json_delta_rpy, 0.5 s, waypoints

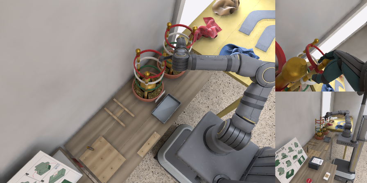R 482 -193 327, 16 -32 -93, 41 -84 36, 36, tips 13 15 104, 20 64 105, 5 63 105. Base. Camera 255 350 1106, 27 -28 -92, -75 -66 -2

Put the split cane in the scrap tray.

{"arm": {"position": {"x": -2.5, "y": 6.7, "z": 41.5}, "rotation": {"roll": 0.0, "pitch": 0.0, "yaw": 1.0}, "thumb": {"thumb_x": 0.1, "thumb_y": -0.3, "thumb_z": 0.1}, "index": {"index_x": 0.0, "index_y": -0.6, "index_z": -0.2}, "middle": {"middle_x": 0.1, "middle_y": 0.2, "middle_z": 0.1}}, "base": {"forward": 0.2, "left": 0.2, "turn_left": 0.0}}
